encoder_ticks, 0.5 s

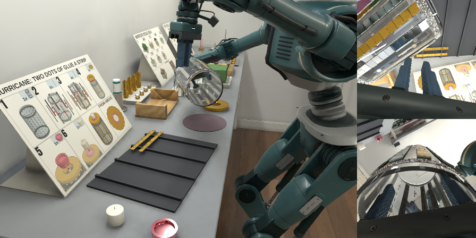R joints 53 47 -70 101 -24 54 -80, 389 -23 187, -25 97 -2, -94 -24 23, 82. L joints 116 18 -99 96 -72 91 42, 432 39 258, 8 10 -99, 55 83 13, 20. Torso joints 369. Base. Camera 397 949 459, 5 -92 -40, -100 -5 0
2653,2581,1256,3196,1771,2665,1140,82,3366,2250,920,3141,1233,3085,2528,20,369,0,0,2048

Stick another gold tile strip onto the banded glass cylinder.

2588,2560,1341,3195,1716,2685,875,110,3360,2276,806,3104,1202,3051,2904,20,368,0,0,2048
